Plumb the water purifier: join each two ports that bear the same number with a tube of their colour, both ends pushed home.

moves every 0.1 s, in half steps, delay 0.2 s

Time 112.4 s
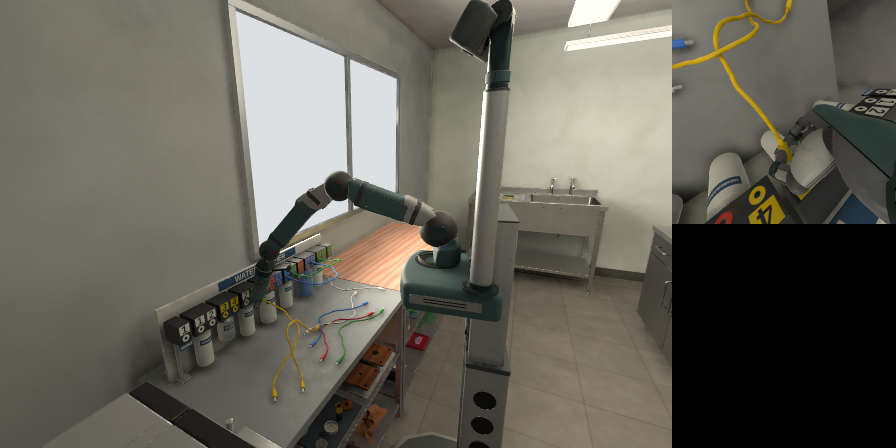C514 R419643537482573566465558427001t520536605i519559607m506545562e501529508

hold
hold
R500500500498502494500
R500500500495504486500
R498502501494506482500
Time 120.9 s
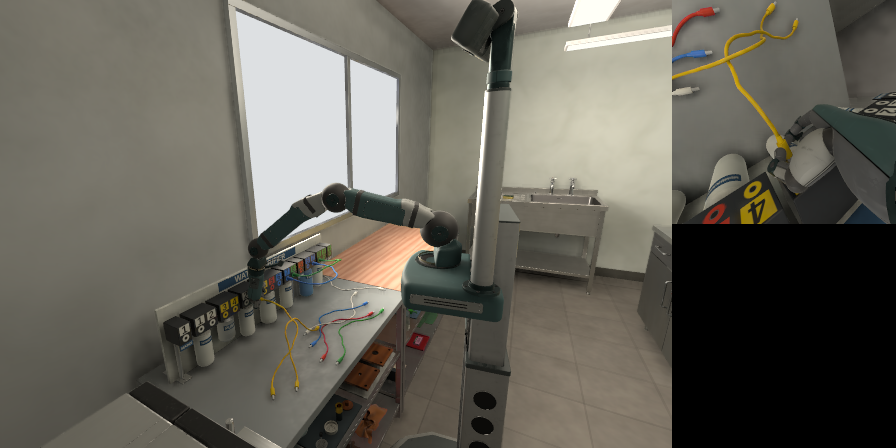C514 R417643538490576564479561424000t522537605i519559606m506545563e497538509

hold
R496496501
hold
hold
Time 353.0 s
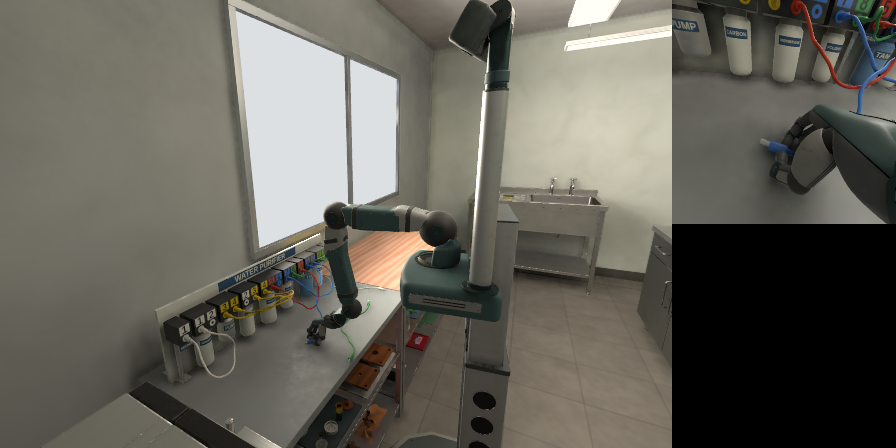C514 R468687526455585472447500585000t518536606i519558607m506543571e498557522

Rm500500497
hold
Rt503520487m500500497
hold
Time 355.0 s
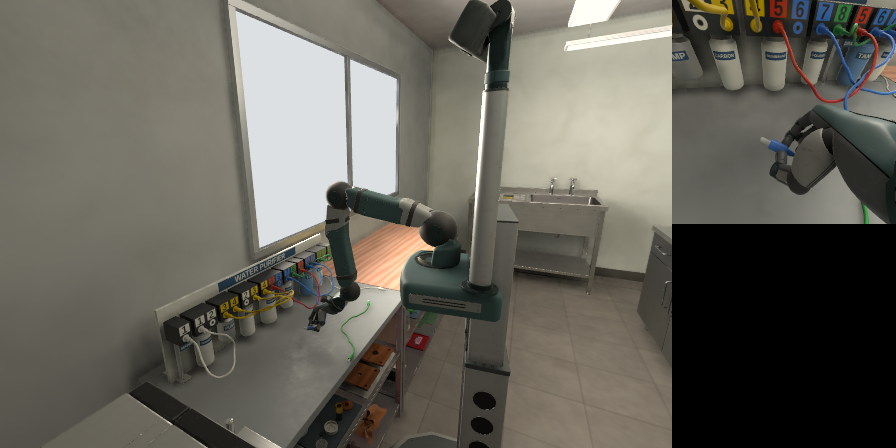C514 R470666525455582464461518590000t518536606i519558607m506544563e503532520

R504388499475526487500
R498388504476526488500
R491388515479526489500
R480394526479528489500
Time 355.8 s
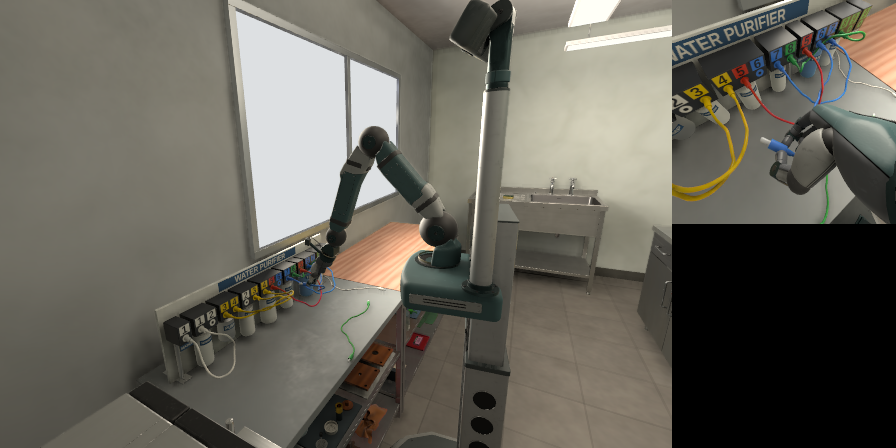C514 R464625533451576457502550587000t518536606i519558607m506544563e530494511

R440530586484534489500
R445546583484534489500
R453558577484534489500
R459562567486532488500
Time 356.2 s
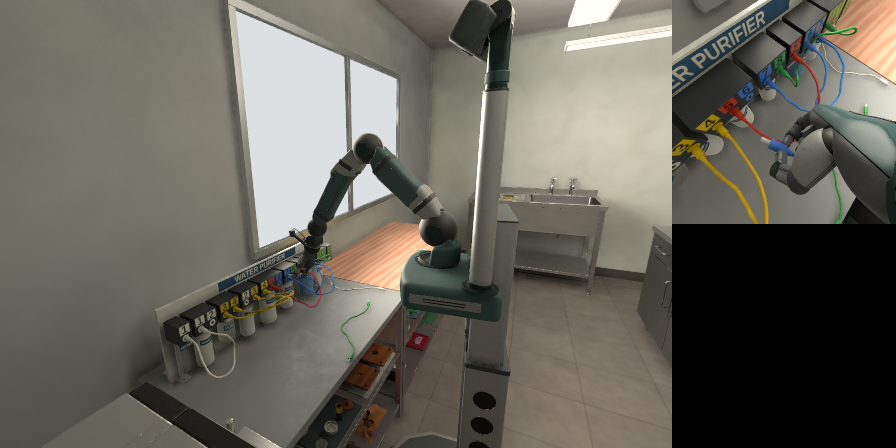C514 R452628549447575460526559577000t518536606i519558607m506544563e523504519

R464560558487528490500
R467550546491524492500
R473536531494518495500
R482522519495512496500
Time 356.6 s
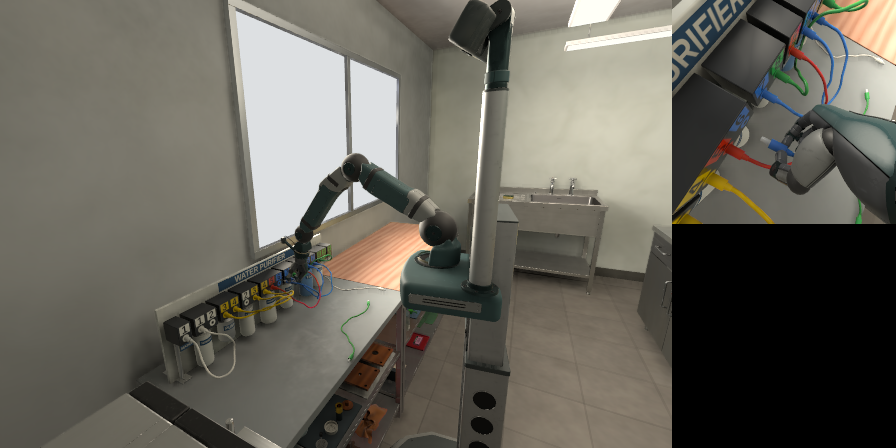C514 R444640561446576464546562564000t519536606i519558607m506544563e514519527

R490510510
R496502505500502500500
hold
R500500500
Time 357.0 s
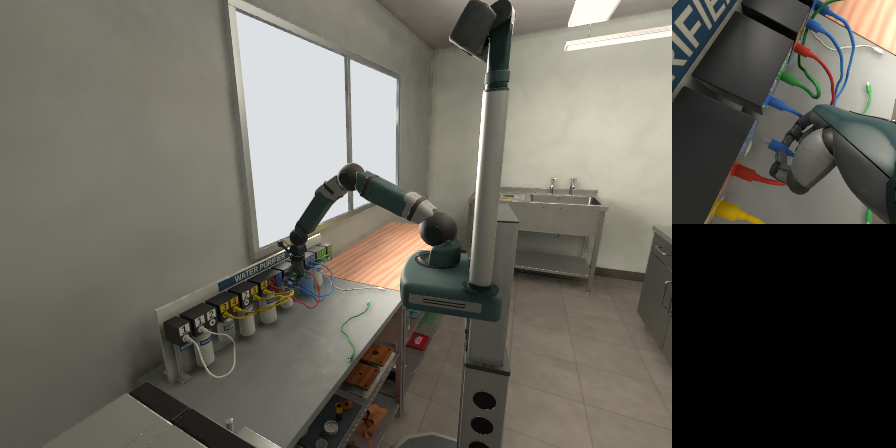C514 R441643564445576466550563559000t519536606i519558607m506544563e512524529

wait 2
R497502500503502508500
R496504498507506515500
R495504496508508517500
R495504496508508517500
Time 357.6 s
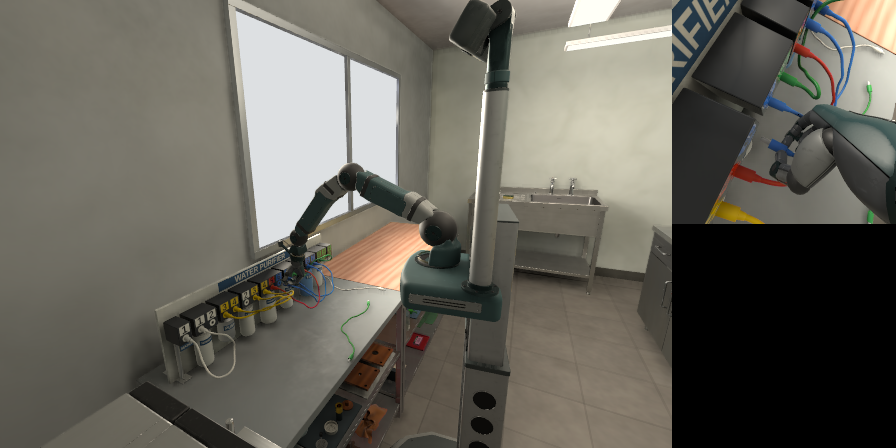C514 R441643564442575468549563560000t519536606i519558607m506544563e512523528

R494506495509506518500
R494506495507506519500
R492506496506508518500
R492504499506508518500
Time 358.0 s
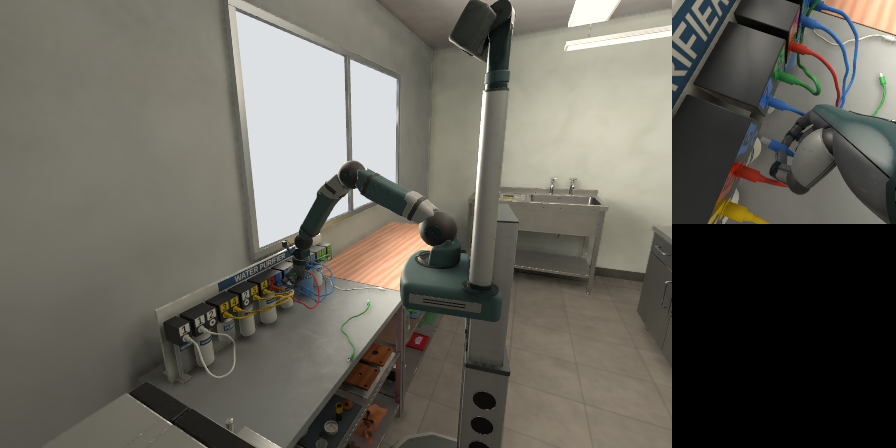C514 R439644564432569475544566561000t519536606i519558607m506544563e512522527

R490504503
R491502505
R489500506
R489500506
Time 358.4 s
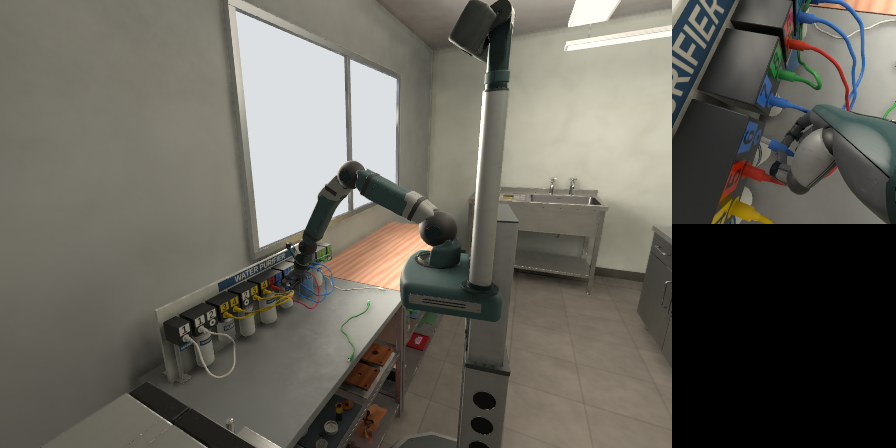C514 R437645564425563480540568562000t519536606i519558607m506544563e512523527

R491500505
hold
hold
hold
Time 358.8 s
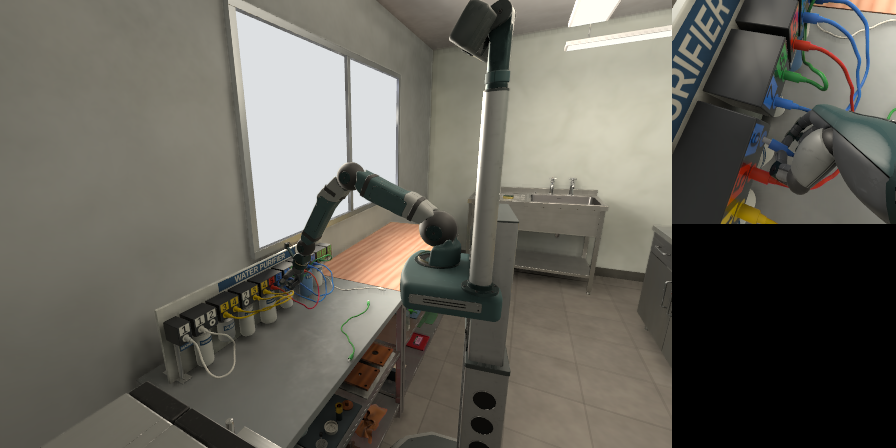C514 R436645565425563480540568561000t518536606i519558607m506544563e511524528

hold
R495498504
R495496506501502502500
R496492508501504504500
R497490510501504504500
R496488511501504504500
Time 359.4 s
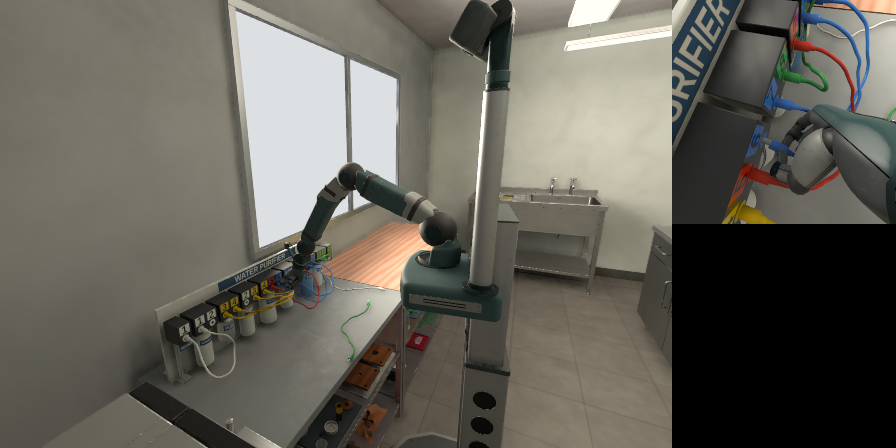C514 R436645565424562481540568561000t518536606i519558607m506544563e511523528

R497486512501506504500
R491488512501504504500
R487492513t503521486i504480486m500501500
R486496511
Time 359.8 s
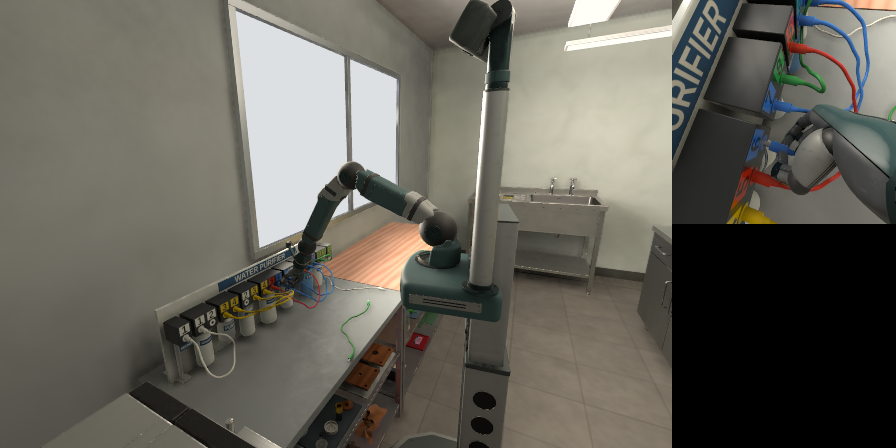C514 R436644566422560483541569560000t517536606i519559608m506544563e512523528

R483494511
R479494512
R475494514
hold
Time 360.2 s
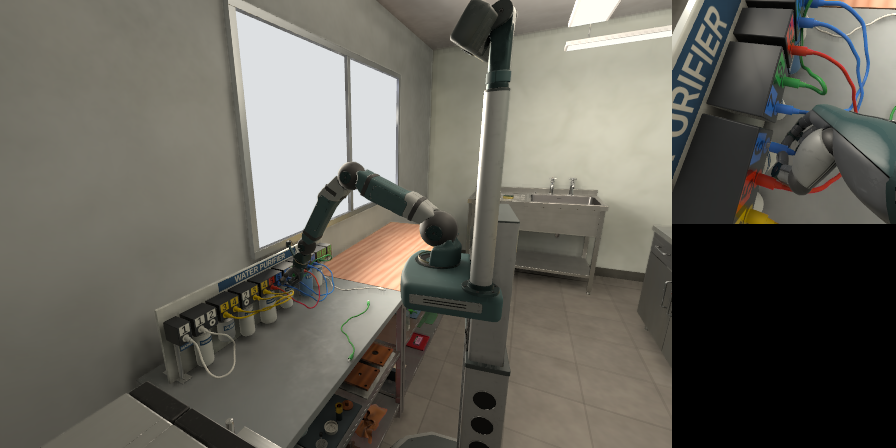C514 R435643567421560484541569559001t516536606i518559608m506545563e512523528

R498502501500500500500
R500504500
hold
hold
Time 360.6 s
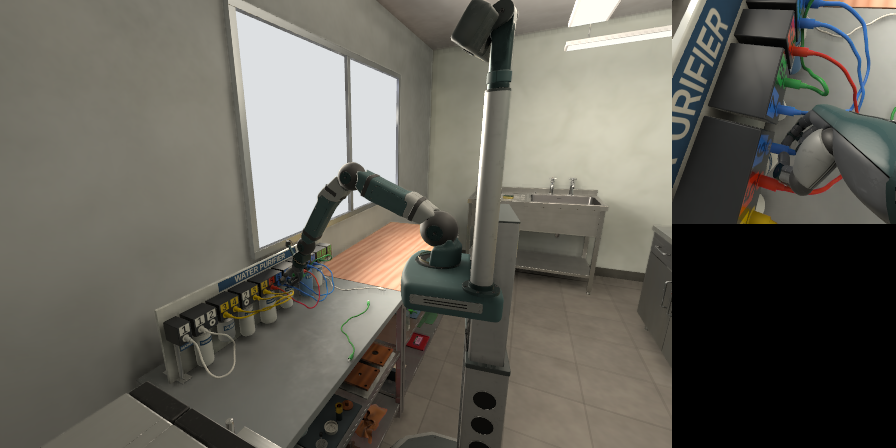C514 R435643567421559485541570558001t515536606i518559608m506545563e512523528

hold
hold
R499502498t505520487i504481487
R500502497t504511494i502489493m500499504
Rt503499499i500501498m500498507
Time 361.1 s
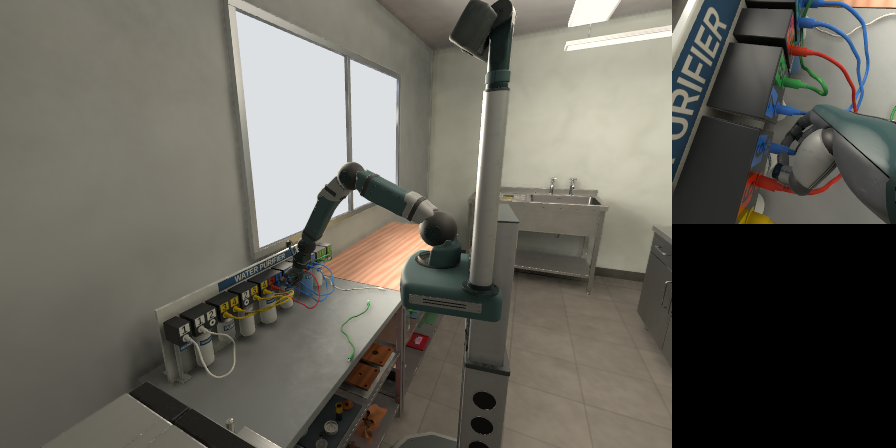C514 R435643567421560485541570559001t515536606i518559608m506545563e512523528

R502500499t502494501i499506500m500499507
R506500495502496499500t502493501i499507500
R511500491503494500500t501493501i499507500m500500502
R516502488504494502500t500498499i499506500m500500502
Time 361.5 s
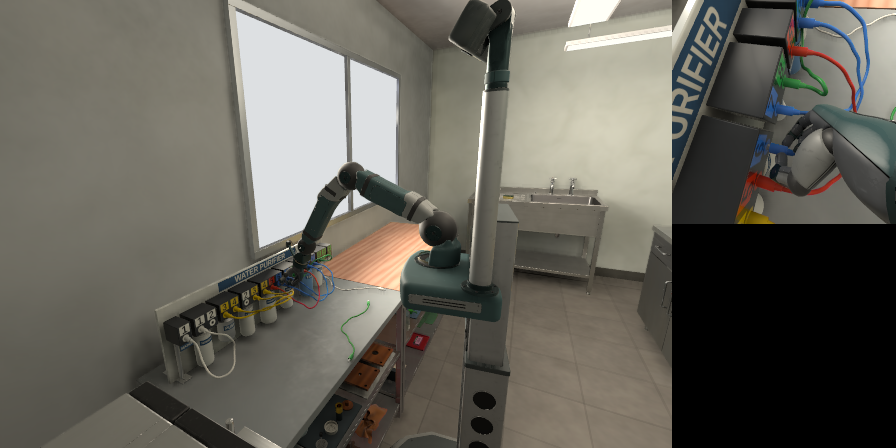C514 R435643567422560484541569560007t518531607i518561607m506544570e512523528

R516502488504494502500m500500502
R514502492i499504501m500500504
R509502495t500501500m500500504
hold
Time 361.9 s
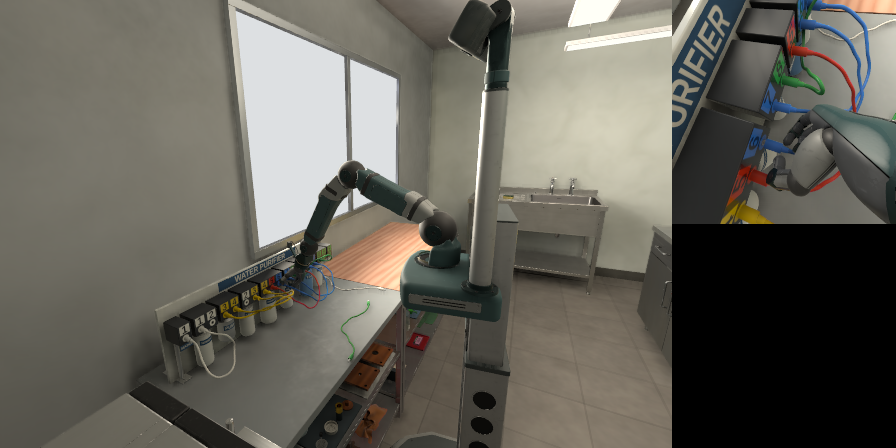C514 R437643566422560482537568564011t518528606i518565607m506544572e512522528

Ri500501500
Rt500505500i501496500
R504504499i501495500m500501500
R504506499i501495500
Ri500495500
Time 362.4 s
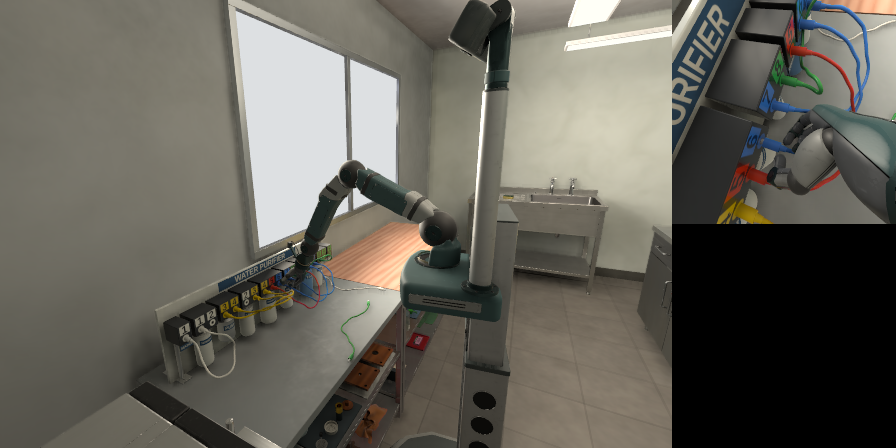C514 R437643565422560482537568564006t518532606i518563608m507543574e512522528

Ri500495500
Rt500501500i500495500
Rt500502500i500497500
R502502499t500503500i500501500
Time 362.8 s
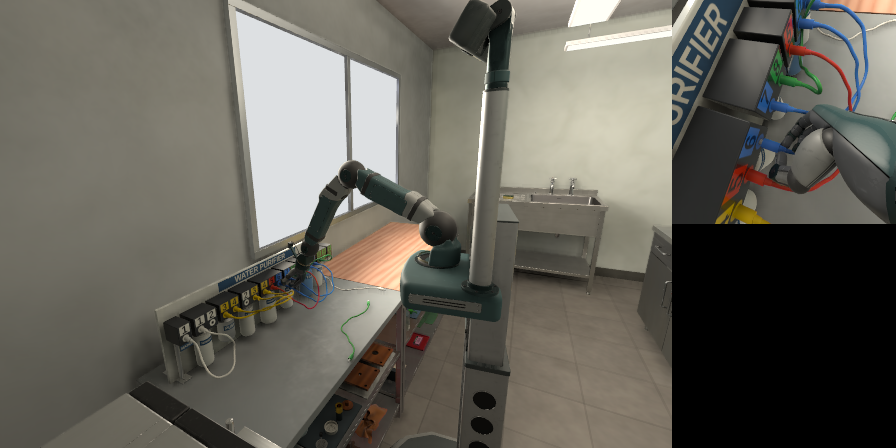C514 R438644565422560482537568563001t518534606i518558608m507544574e512522528

Rt500503500
R494500502t500503498i501495498
R489498506t502510494i503487493m500500497
R483496508t503517488i504481487
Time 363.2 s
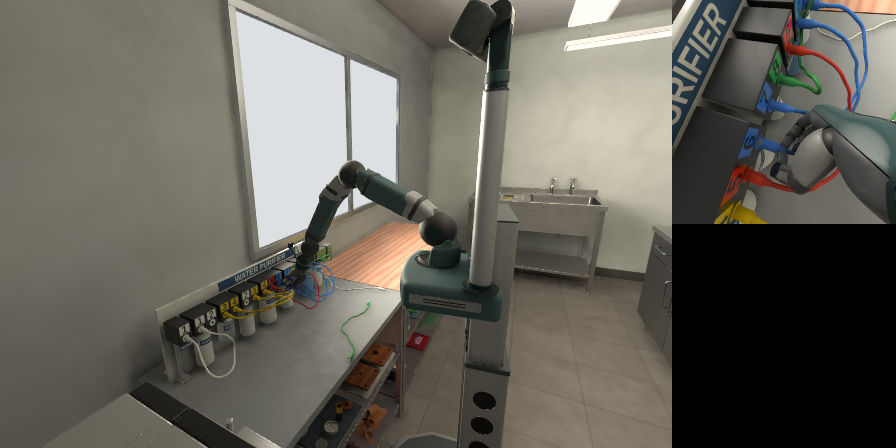C514 R438644565422560482538568563000t517536606i519557608m507544574e512522528

R477496510t504519487i505480486m500500497
R470496510m500500497
R465496514m500500497
R461494512m500500497
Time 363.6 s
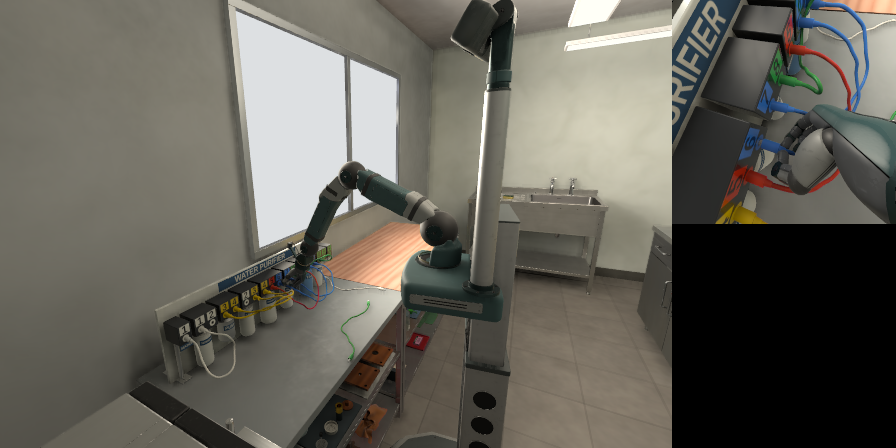C514 R437644566422561482538568563000t517537605i519555607m507544570e512523528

R459494512m500500497
R456492509
R458490507i504481488m500500497
R461492508
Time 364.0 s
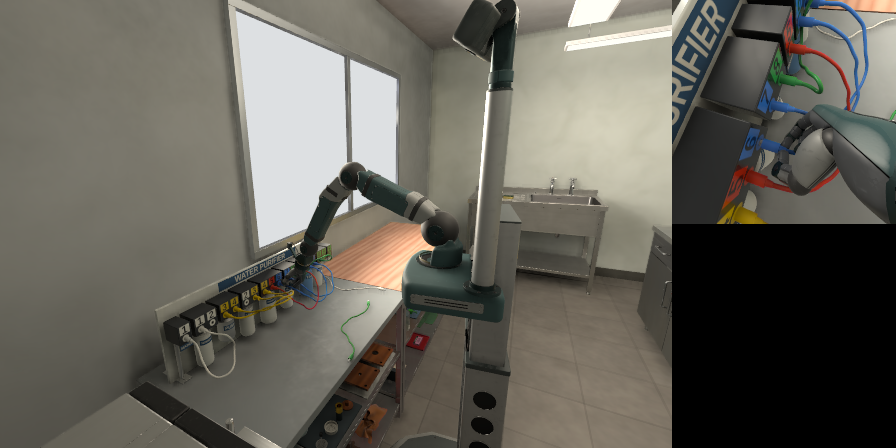C514 R437644565422560482539568562000t517537605i519555606m507544567e512524528

R469494509m500500497
R482496506
R491496507
R497496502
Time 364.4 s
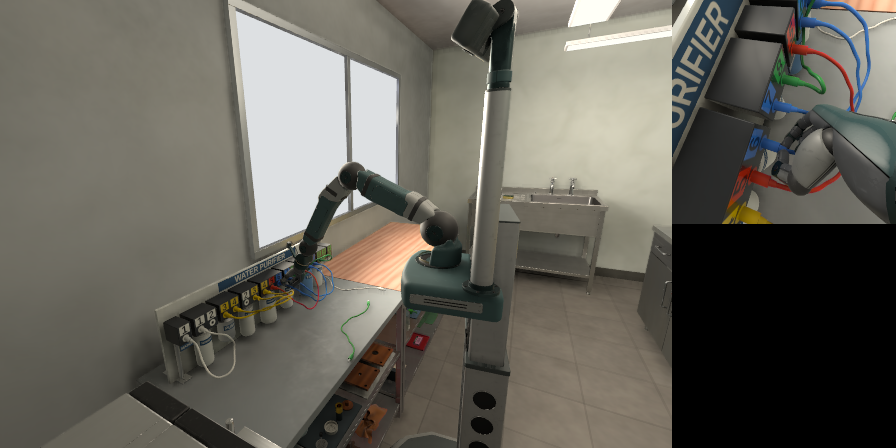C514 R436644566422560482538568562000t517538604i519554606m507544564e512523528

R502498499
R503498498t503520488i504481487m500501499
hold
R500498497
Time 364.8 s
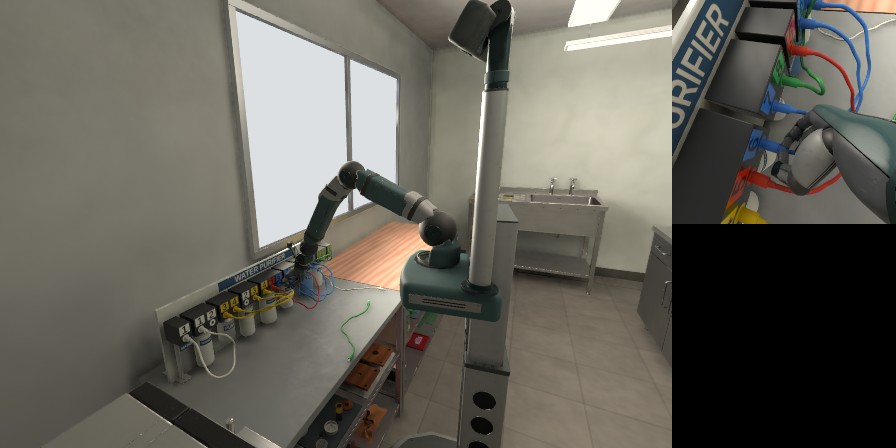C514 R437644566422560483538568563000t517537605i519554607m507545563e512522528

Rt503521487i504480486
Rt503520487
R499498498t503514493i503488491m500499503
R497498500t501500498i500503497m500498507
Rt500492500i498513500m499500507
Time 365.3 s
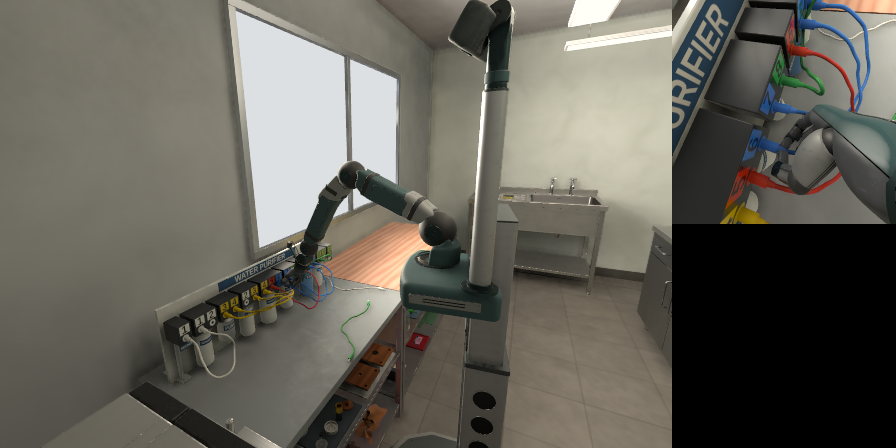C514 R437644566422560482538568563000t517537606i519554608m507545562e512522528

Rt500488501i498515500m500500505
R503498500t500488502i498515501m500500503
R510496500t500493501i499511500m500500504
R520490503500502500500t500498500m499500507
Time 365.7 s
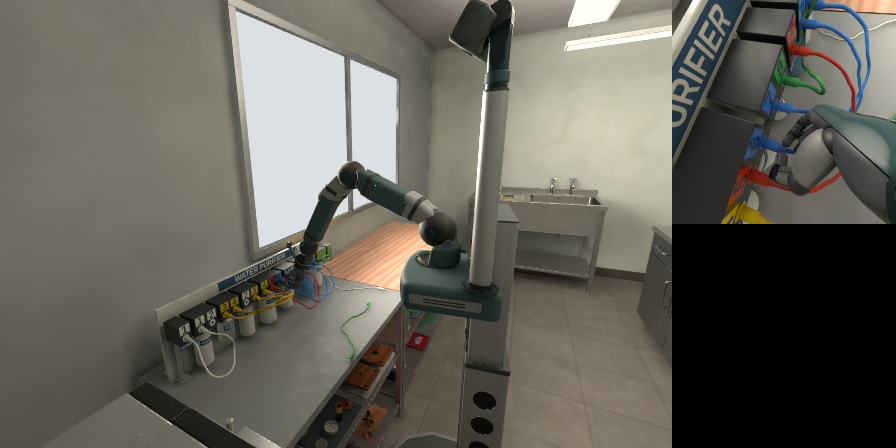C514 R436644566422560482537568563011t517529606i518565607m506544569e512522528

R532482506500504500500i499505500m499500507
R545472509500506500500m500500506
R553464512500506500500i500502501m500500501
R552460515503504500500i500500501m500500498
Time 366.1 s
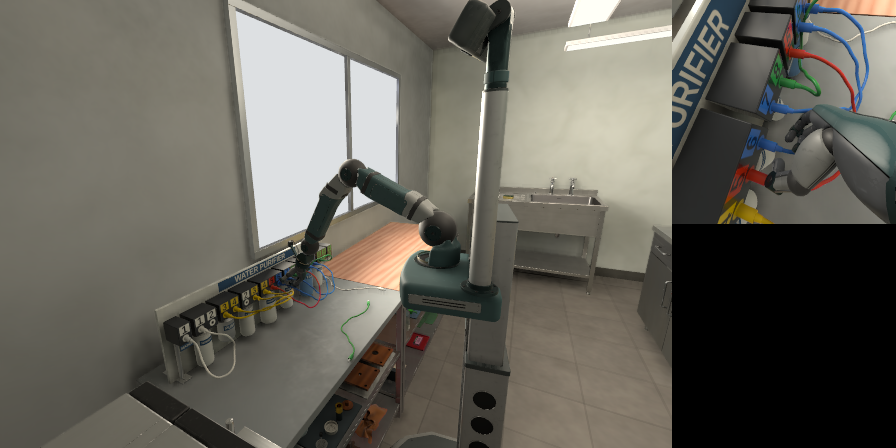C514 R440641566422560483538568563018t517525606i517572607m506543576e515518527

R549458515506498501500m500500497
R559454520510496500500i500498500
R572452525513496500500i500496500
R590452534514498499500
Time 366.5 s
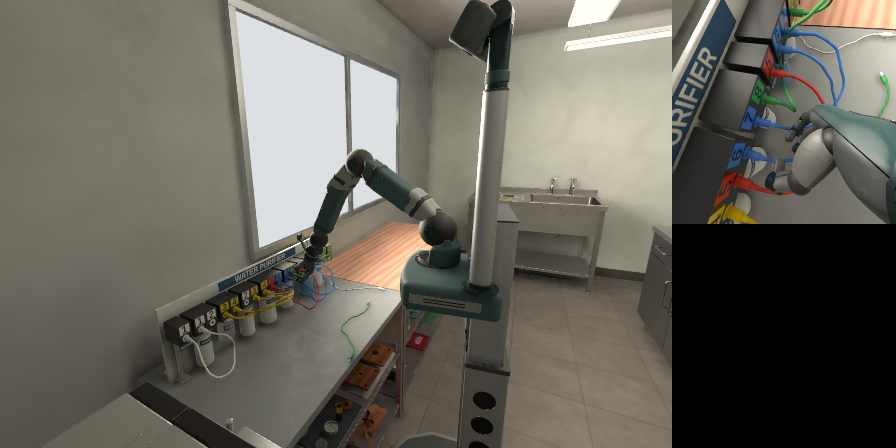C514 R450633568421560486538566565018t517525606i517573608m506544575e522509527

R601454543516500498500
R610462551518500497500
R613472554518502497500
R612484560519502495500
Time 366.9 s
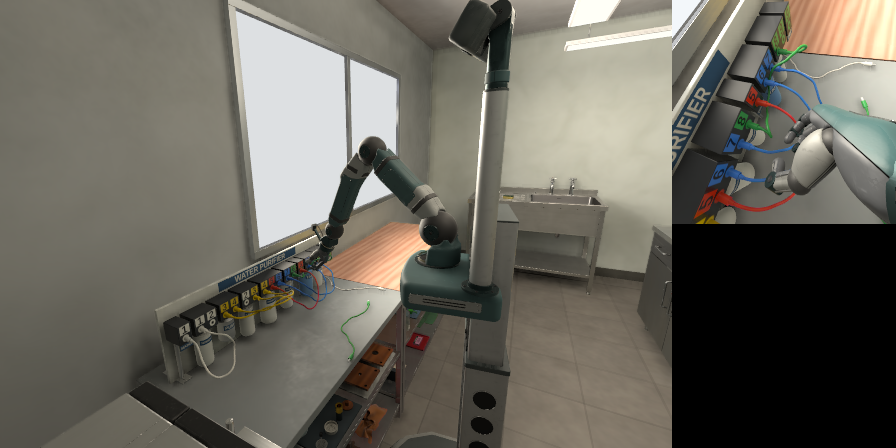C514 R468624576422562491538559571016t517525606i517569608m506543575e535499528

R610494564521504494500
R610508567519504493500
R608518568518504491500
R604532569520504490500
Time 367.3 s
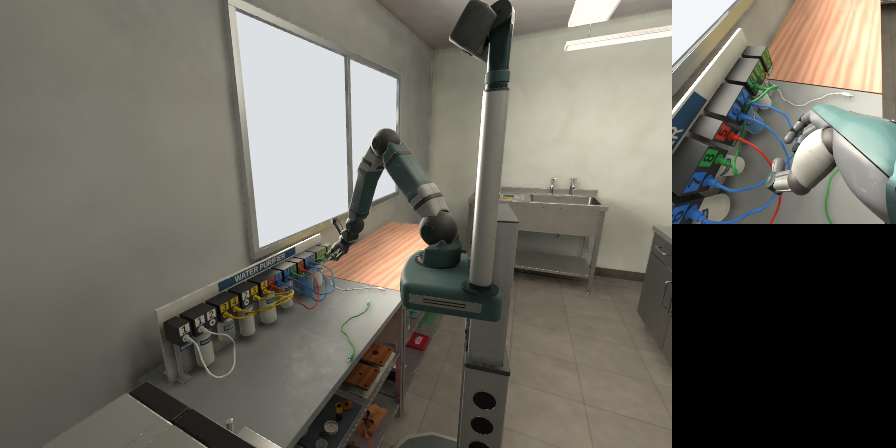C514 R491621588424565501541547578016t517525606i517569608m506543575e545497533

R601542569519504488500
R598552568519504488500
R595560568517504487500
R591568566516504488500
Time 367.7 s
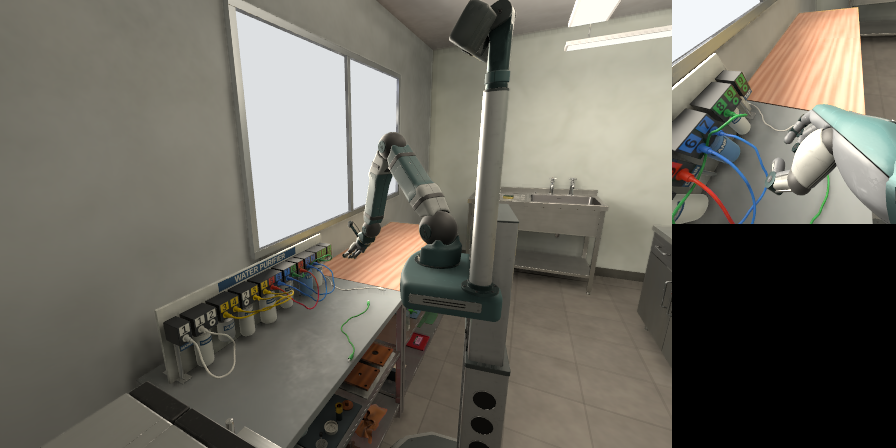C514 R511628602429570512546533582016t517525606i517569608m506543575e551503544

R588574561515504486500
R584580559515504486500
R581586556515502486500
R576590552513502485500
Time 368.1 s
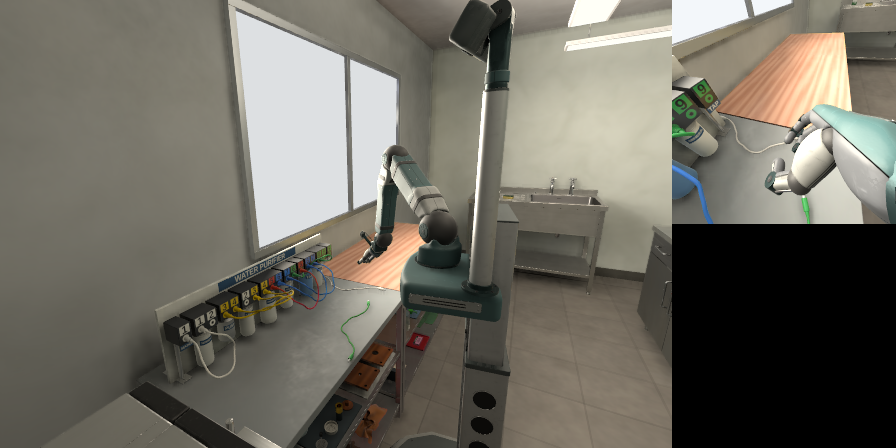C514 R527640613435574520550521584016t517525606i517569608m506543575e555513555

R572592548512502486500
R561584539510500487500
R548574529509500488500
R533558520507498492500
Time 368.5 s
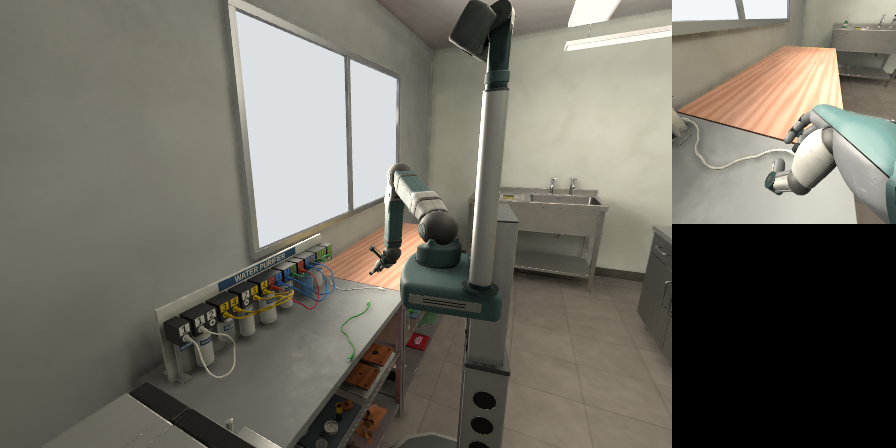C514 R543660625444578528553507585016t517525606i517569608m506543575e563535569

R521540511505498494500
R511522504
hold
hold
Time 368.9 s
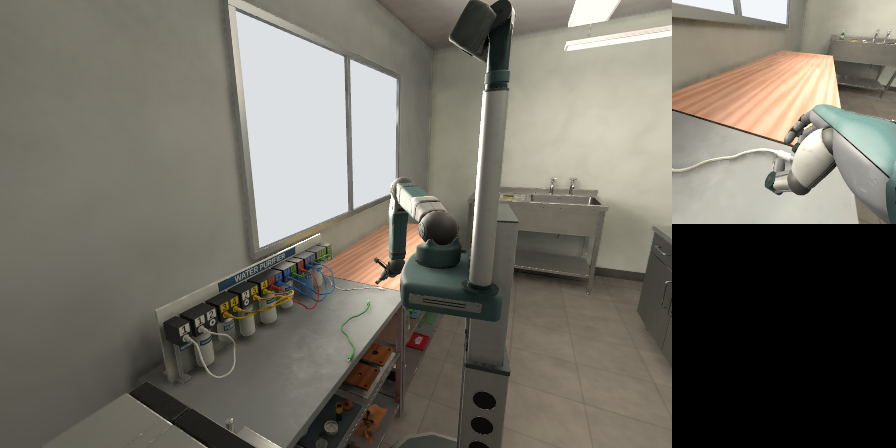C514 R549671629448580531552500586016t517525606i517569608m506543575e566545572

hold
R502506522501502502500t500503500i500496500
R503516540502504503500
R505538546502504503500t500503500
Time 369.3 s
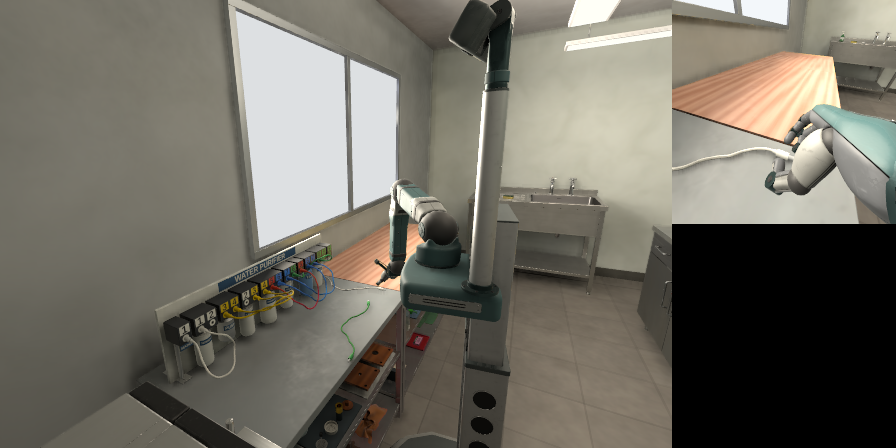C514 R549672629449580531552500586016t517525606i517569608m506543575e566545572

R505558536502504503500t500500499i501497499
R503562520t500506497i501492496m500500497
R502552509501502502500t500500499i501497499m500500499
R502536503t501506499i501494498m500500498
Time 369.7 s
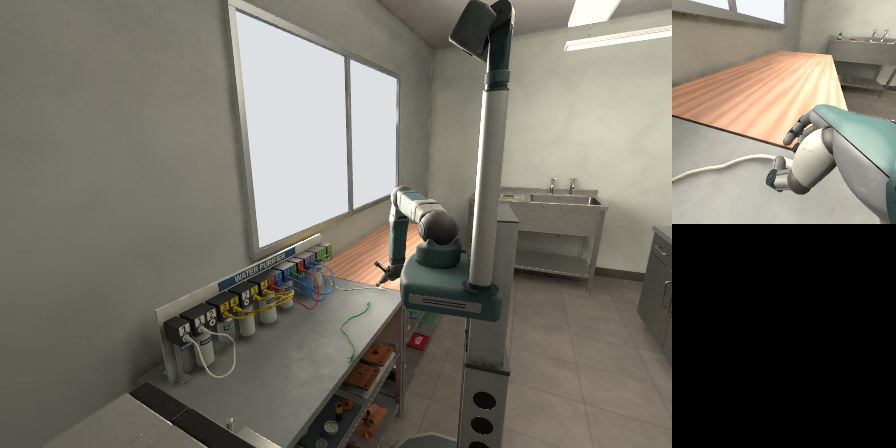C514 R550680638448578534554500584011t517528606i518565608m506543575e567557574

R503526500t500499502i499504502m500500502
hold
hold
Rm500501504
